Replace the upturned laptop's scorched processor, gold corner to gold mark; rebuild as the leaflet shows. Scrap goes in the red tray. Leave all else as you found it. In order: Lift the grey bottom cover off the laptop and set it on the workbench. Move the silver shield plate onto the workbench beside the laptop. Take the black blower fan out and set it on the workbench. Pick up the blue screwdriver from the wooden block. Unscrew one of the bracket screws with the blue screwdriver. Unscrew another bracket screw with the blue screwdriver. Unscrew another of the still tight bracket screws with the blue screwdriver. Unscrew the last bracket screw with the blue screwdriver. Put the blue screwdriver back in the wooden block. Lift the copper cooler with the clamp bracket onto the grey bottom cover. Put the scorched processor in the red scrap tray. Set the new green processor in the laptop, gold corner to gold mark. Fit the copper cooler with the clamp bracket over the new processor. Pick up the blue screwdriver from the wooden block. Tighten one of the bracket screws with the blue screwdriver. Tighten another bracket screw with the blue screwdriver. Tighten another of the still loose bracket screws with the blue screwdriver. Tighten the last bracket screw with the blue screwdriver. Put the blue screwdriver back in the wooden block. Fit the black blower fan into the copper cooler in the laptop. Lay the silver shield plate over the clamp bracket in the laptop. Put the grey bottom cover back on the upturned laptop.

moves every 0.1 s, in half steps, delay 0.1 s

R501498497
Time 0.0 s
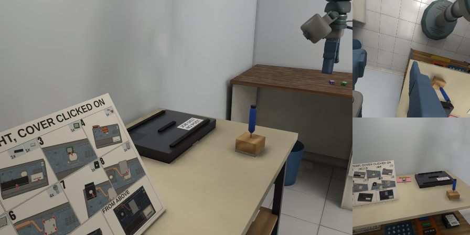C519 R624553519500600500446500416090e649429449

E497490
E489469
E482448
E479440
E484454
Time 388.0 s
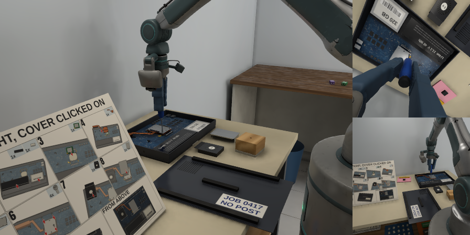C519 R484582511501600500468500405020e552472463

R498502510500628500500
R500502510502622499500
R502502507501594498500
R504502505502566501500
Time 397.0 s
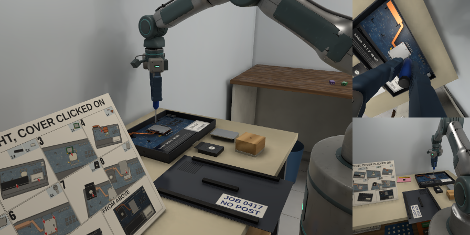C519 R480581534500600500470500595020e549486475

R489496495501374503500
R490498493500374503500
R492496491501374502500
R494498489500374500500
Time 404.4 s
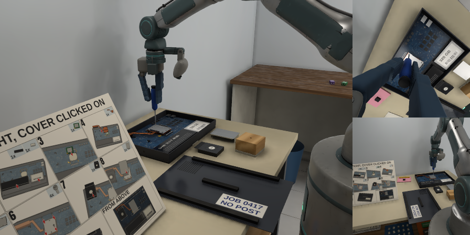C519 R481582529500600500598500478020e550482472

R492502492500610500500
R490502493500624500500
R488502497500628500500
R489502501500628500500
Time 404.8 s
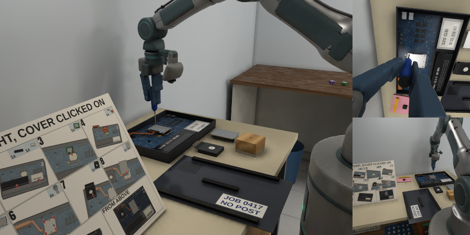C519 R480582528501600500566500424020e549483472

R489502503502628501500
R490502506502628501500
R494502508502628502500
R495502509500628502500
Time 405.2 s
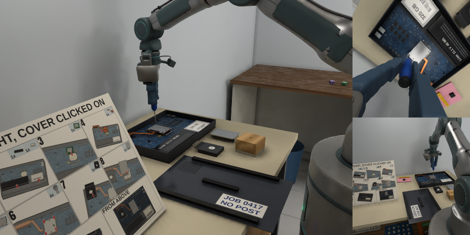C519 R478582529501600500483500401020e547486473

R497502510501626502500
R500502510503626501500
R503502511503628500500
R506500510502628501500
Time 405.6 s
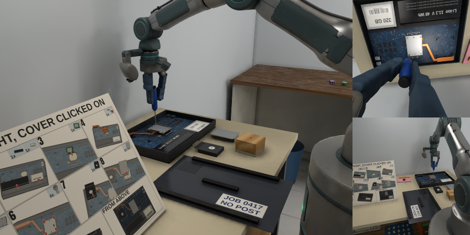C519 R477582531501600499414500449020e547488474

R507500511500628500500
R509500509502628498500
R511500505502628498500
R514500503502628499500
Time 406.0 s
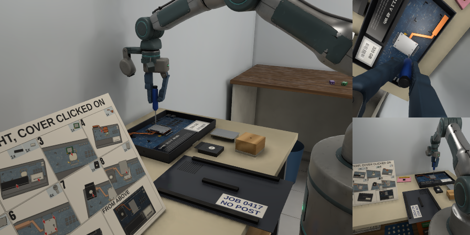C519 R478582533500600499406501535020e547489475

R514500500502628499500
R514500497501626499500
R513500494501626498500
R513500492501626498500
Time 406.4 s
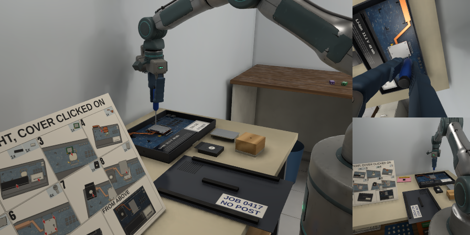C519 R480582534500600500467500595020e549487475

R511496493500600498500
R506488495500554498500
R503484497
hold
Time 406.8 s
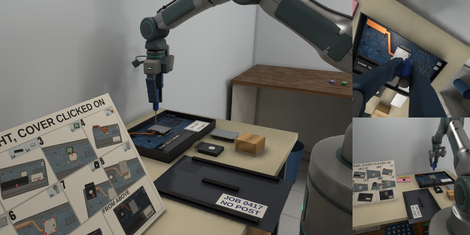C519 R481582533500600500533500594020e550485475

hold
hold
R496498501501450502500
R492498503501400502500
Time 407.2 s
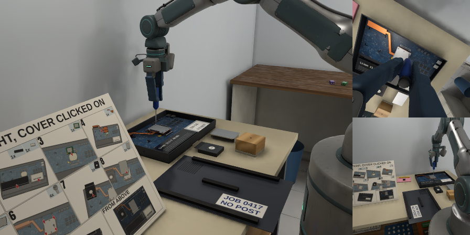C519 R482581533501600500534500594020e550484474

R490498502500374502500
R490498502500374502500
R490498498500374502500
R491496496499374502500
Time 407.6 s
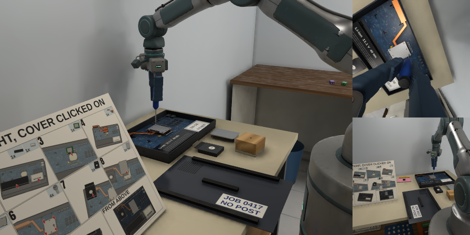C519 R480581534500600500459500591020e549486475

R490496493500374500500
R492496491501374502500
R493498488501374502500
R494496487501374502500
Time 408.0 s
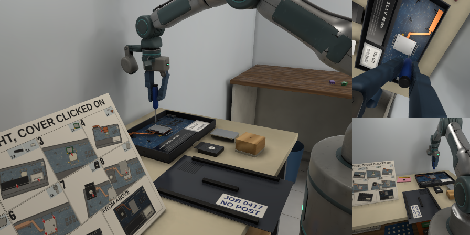C519 R478581533500600500404500527020e548487475

R497496486500374500500
R500496486500372500500
R503498486500372500500
R506498487500374500500
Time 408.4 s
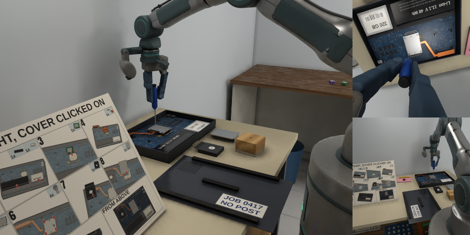C519 R477581531500600500418500443020e547486473

R509498489500374500500
R510496490500374500500
R512496492500372500500
R513496493500372500500
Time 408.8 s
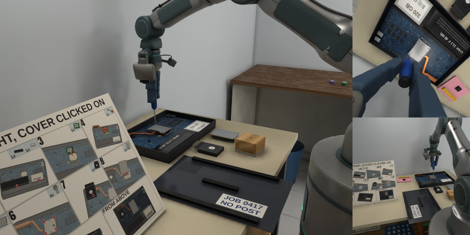C519 R478581529499600500491500400020e548484472

R514498498500374500500
R515498501500374500500
R513500502500374500500
R511500503500382500500
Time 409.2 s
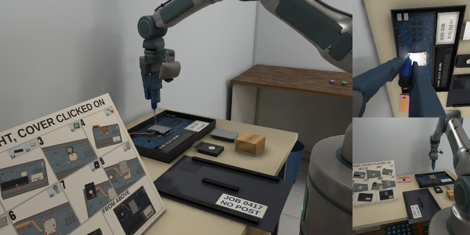C519 R480581528500600500571500430020e549482472

R507502500501424502500
R502506499502478499500
R497506495502546500500
R494504493500594500500
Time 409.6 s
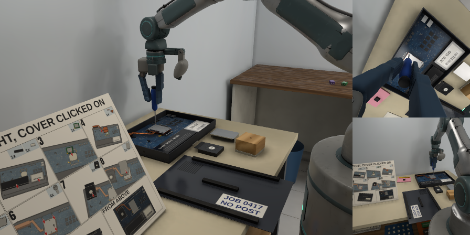C519 R482582529500600500597500477020e550482472

R491502493501620502500
R488502495500626500500
R487502498500628500500
R489502502499628502500
